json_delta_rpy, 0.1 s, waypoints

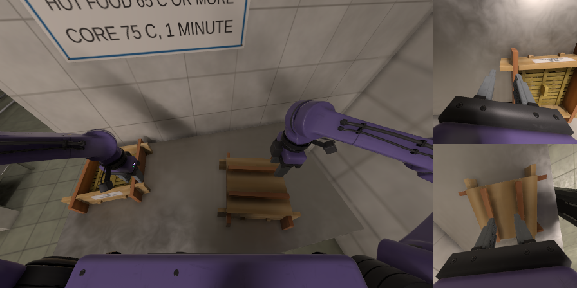R 363 -202 1071, -1 0 -100, -100 4 1, 40. L 362 312 984, 0 0 -100, 4 100 0, 40. Base. Head 0 52. Camera 126 0 1494, 62 0 -78, 0 -100 0

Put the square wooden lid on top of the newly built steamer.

{"done": true}
